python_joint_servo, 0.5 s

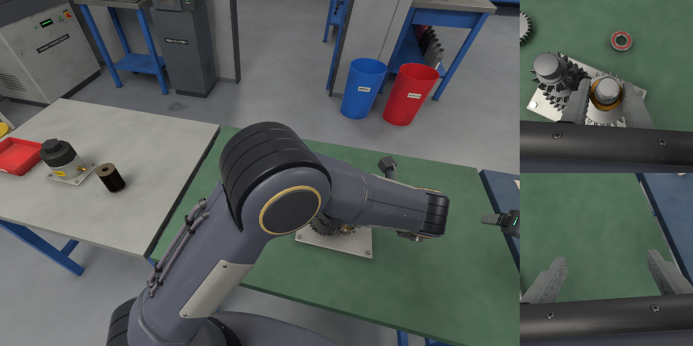R joints -63 12 -100 115 28 22 134, 441 -434 217, 60 -16 -79, -25 -97 0, 90. L joints -58 54 -4 84 124 -61 105, 473 -133 168, 60 22 -77, 34 -94 -1, 34. Torso joints 538. Base. Camera 48 18 700, 64 17 -75, 26 -97 0
right.servo_j([-1.091, 0.216, -1.741, 2.004, 0.485, 0.382, 2.338])
right.gripper.move(0.090)
left.servo_j([-1.005, 0.950, -0.073, 1.468, 2.164, -1.063, 1.836])
left.gripper.move(0.034)
torso.move(0.538)
base.move(0.000, 0.000, 0.000)

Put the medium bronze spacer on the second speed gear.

right.servo_j([-1.090, 0.216, -1.739, 2.003, 0.485, 0.382, 2.339])
left.servo_j([-1.019, 0.989, -0.109, 1.490, 2.160, -1.005, 1.877])
left.gripper.move(0.001)
